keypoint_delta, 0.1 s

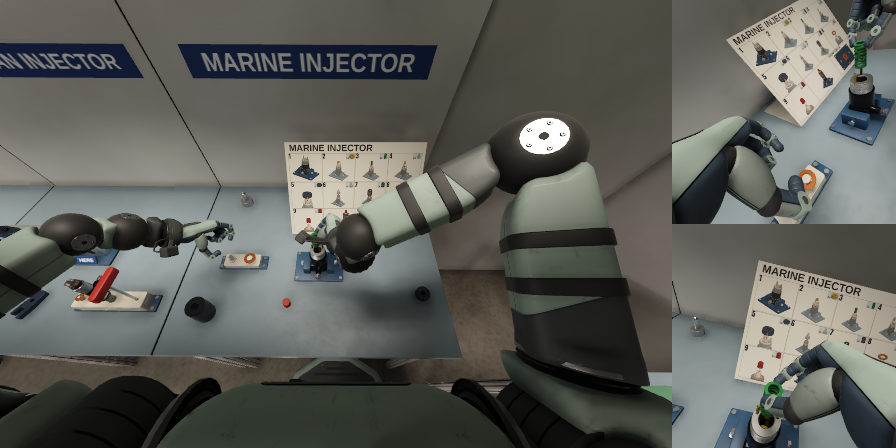R -49 490 315, -56 81 16, 27 0 96, 8, tips 14 25 105, 13 52 105, 6 38 52, -8 36 47. L -283 522 296, 39 90 -18, -40 -1 -92, 21, tips 14 -16 91, 14 -63 92, 6 -37 62, -8 -34 55. Base. Head 0 54. Camera 677, 0 82 58, 100 0 0

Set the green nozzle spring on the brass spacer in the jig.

R502507499501499508497499493t501512497i502489496m500500500r500500500 L500500500498500496502500504t500500500i500500500m500500500r500500500 B500500500
